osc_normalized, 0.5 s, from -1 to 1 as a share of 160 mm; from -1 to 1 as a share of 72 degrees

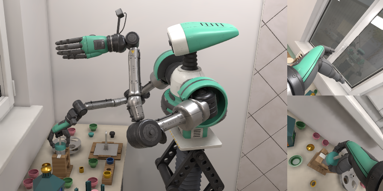R 572 -212 166, -1 0 -100, 99 -16 -1, 49, tips 16 14 124, 24 78 125, 7 79 125, -10 43 56, -22 42 51. L 500 121 765, 71 -66 -23, -70 -71 -11, 96, tips 15 12 123, 21 -106 124, 4 -106 125, -13 -107 122, -28 -104 102. Base. Camera 511 1447 1108, -19 -90 -38, -98 20 3

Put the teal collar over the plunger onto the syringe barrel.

[0.002, 0.000, -0.024, -0.002, -0.002, -0.018, 0.29, 0.000, 0.000, 0.000, 0.000, 0.000, 0.000, 0.001, 0.008, 0.005, 0.000, 0.000, 0.000, 0.000, 0.000, 0.000, 0.000, 0.000, 0.000, 0.000, 0.000, 0.000, -1.00, 0.000, 0.000, 0.000, 0.000, 0.000, 0.000, 0.000, 0.000, 0.000, 0.000, 0.000, 0.000, 0.000, 0.000, 0.000, 0.000, 0.000, 0.000]
